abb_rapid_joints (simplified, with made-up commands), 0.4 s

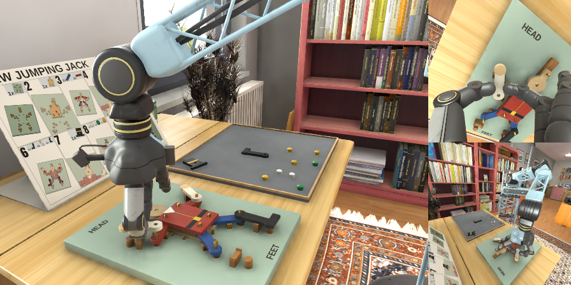R joints -25 77 -50 63 56 62 80, 914 32 64, 0 -2 -100, -24 -97 2, 12, tips 0 -20 158, 30 118 163, 0 16 160, -30 121 160. Torso joints 661. Base. Camera 931 579 421, -25 -90 -35, -96 28 -1
MoveAbsJ [-25.3,77.0,-49.6,63.4,55.8,62.1,79.5], v10, fine, tool0;
g_MoveTo 12.2;
Set_thumb [0.0,-19.5,157.6];
Set_index [30.3,117.5,163.1];
Set_middle [0.0,16.0,160.4];
Set_ring [-30.3,121.1,160.3];
Set_torso [661.4];
Set_base [0.0,0.0,0.0];

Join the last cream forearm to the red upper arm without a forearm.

MoveAbsJ [-24.9,77.1,-48.9,63.8,56.4,61.3,78.3], v20, fine, tool0;
g_MoveTo 9.2;
Set_thumb [0.0,-17.8,156.9];
Set_index [30.3,118.0,162.4];
Set_middle [0.0,14.6,159.9];
Set_ring [-30.3,121.9,159.8];
Set_base [0.1,0.0,0.0];
